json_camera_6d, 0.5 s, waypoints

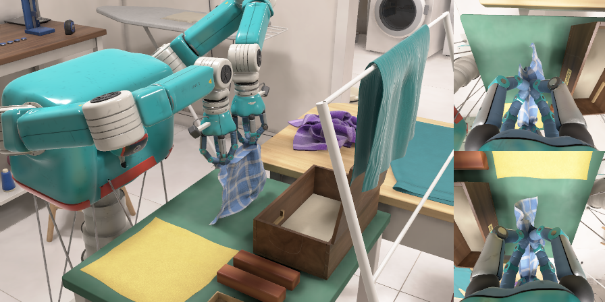R -13 23 1267, 8 91 40, -19 -38 90, 5, tips 0 -11 118, 10 0 118, 0 8 123, -8 0 123. L 59 -26 1364, 8 92 39, 98 -15 16, 3, tips 0 8 120, 9 0 115, 0 -8 121, -8 0 120. Base. Camera 737, -1 -90 -44
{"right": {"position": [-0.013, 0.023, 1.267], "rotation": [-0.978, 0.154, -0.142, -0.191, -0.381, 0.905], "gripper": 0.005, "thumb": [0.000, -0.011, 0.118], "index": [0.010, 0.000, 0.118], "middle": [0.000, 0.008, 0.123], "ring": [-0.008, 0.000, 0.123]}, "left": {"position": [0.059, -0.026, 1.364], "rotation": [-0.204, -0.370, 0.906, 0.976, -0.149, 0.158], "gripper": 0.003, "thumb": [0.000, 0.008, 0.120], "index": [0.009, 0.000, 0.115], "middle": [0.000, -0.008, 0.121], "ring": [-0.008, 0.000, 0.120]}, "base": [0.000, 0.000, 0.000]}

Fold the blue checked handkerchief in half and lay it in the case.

{"right": {"position": [0.049, -0.046, 1.193], "rotation": [-0.964, 0.245, -0.107, -0.178, -0.292, 0.940], "gripper": 0.000, "thumb": [0.000, 0.010, 0.102], "index": [-0.022, 0.000, 0.090], "middle": [0.000, -0.034, 0.078], "ring": [0.034, 0.000, 0.077]}, "left": {"position": [0.120, -0.096, 1.291], "rotation": [-0.189, -0.279, 0.941, 0.963, -0.240, 0.123], "gripper": 0.000, "thumb": [0.000, -0.017, 0.099], "index": [-0.012, 0.000, 0.098], "middle": [0.000, 0.029, 0.083], "ring": [0.029, 0.000, 0.084]}, "base": [0.000, 0.000, 0.000]}
